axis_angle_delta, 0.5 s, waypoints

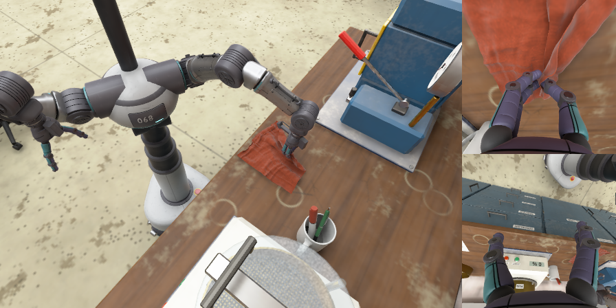R 240 -200 224, 13 13 -98, -71 71 0, 83, tips 0 -50 96, 8 49 97, -8 49 97. L 382 354 49, 0 -7 -100, -22 97 -7, 0, tips 0 6 98, 8 -2 98, -8 -2 99. Camera 709 -7 738, -49 24 -84, 43 90 1

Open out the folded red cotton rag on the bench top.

right position: 0.0 0.1 0.0
left position: 0.5 6.5 2.8; rotation: -0.66 -0.57 -0.49 17.5; gripper: 0.1; thumb: 0.0 -1.6 -0.8; index: 0.0 1.2 -0.6; middle: 0.0 1.4 -0.7
